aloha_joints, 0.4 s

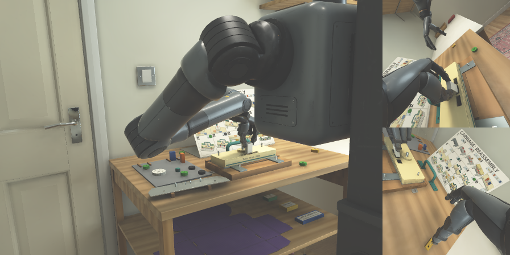R joints 48 109 -69 112 121 -31 -31, 499 -437 124, 0 0 -100, 85 53 -1, 96, tips 16 -9 123, 29 103 124, 6 103 125, -18 103 121. L joints 44 29 -61 114 43 -55 4, 475 -132 98, 18 -12 -98, -22 96 -16, 8, tips 17 -29 123, 25 -63 125, 6 -45 63, -14 -42 56. Torso joints 678. Base. Camera -366 546 356, 87 -46 -18, -47 -88 -4
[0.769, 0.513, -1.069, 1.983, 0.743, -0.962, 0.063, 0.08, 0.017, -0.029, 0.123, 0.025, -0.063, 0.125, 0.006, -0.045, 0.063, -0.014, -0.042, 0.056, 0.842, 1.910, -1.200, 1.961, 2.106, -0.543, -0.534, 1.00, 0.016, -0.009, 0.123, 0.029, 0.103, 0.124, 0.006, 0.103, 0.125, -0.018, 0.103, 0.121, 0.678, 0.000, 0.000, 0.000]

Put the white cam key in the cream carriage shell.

[0.764, 0.514, -1.070, 1.985, 0.744, -0.957, 0.059, 0.00, 0.022, -0.051, 0.116, 0.023, -0.043, 0.117, 0.006, -0.045, 0.063, -0.013, -0.042, 0.056, 0.842, 1.910, -1.200, 1.960, 2.106, -0.543, -0.535, 0.99, 0.016, -0.009, 0.123, 0.029, 0.103, 0.124, 0.006, 0.103, 0.124, -0.017, 0.104, 0.121, 0.678, 0.000, 0.000, 0.000]
